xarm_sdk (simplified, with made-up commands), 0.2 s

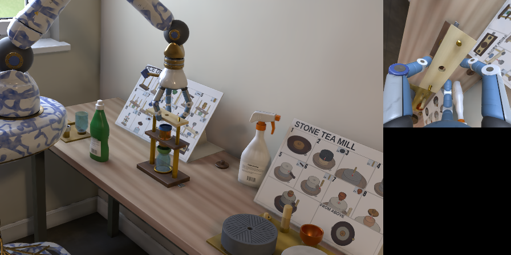R 421 -290 904, -1 -1 -100, 100 0 -1, 60, tips 0 -42 147, 30 19 146, -30 19 146. Base. Camera -519 -1365 1441, 64 67 -37, 74 -67 8
arm.set_servo_cartesian([420.7, -290.4, 903.6, -179.4, 0.4, 89.9])
arm.set_gripper_position(358)
arm.move_thumb(0.0, -42.2, 146.8)
arm.move_index(30.3, 19.3, 145.8)
arm.move_middle(-29.8, 19.2, 145.8)
base.move(0.0, 0.0, 0.0)

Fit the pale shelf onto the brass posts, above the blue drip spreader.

arm.set_servo_cartesian([421.0, -290.5, 904.8, -179.4, 0.3, 89.9])
arm.set_gripper_position(488)
arm.move_thumb(0.0, -47.9, 146.7)
arm.move_index(42.9, 24.0, 146.5)
arm.move_middle(-41.8, 24.2, 146.5)
base.move(-0.1, -0.2, 0.0)
